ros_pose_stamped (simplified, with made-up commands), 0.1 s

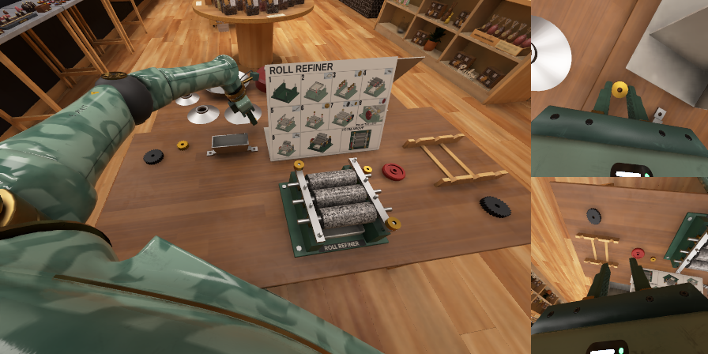R 523 -382 1147, 33 0 -94, -71 66 -25, 35. L 676 316 874, 28 -25 -93, -67 -74 0, 26. Base. Camera 150 29 1320, 53 23 -82, 40 -92 0
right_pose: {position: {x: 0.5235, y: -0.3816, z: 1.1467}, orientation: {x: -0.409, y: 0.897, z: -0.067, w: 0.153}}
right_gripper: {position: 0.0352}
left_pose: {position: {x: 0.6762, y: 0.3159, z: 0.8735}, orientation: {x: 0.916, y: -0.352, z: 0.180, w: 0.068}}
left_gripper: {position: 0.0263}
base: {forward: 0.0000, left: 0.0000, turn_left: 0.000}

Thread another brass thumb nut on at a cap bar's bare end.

right_pose: {position: {x: 0.5234, y: -0.3817, z: 1.1468}, orientation: {x: -0.409, y: 0.897, z: -0.067, w: 0.153}}
left_pose: {position: {x: 0.6594, y: 0.3062, z: 0.8928}, orientation: {x: 0.907, y: -0.376, z: 0.178, w: 0.073}}
left_gripper: {position: 0.0005}
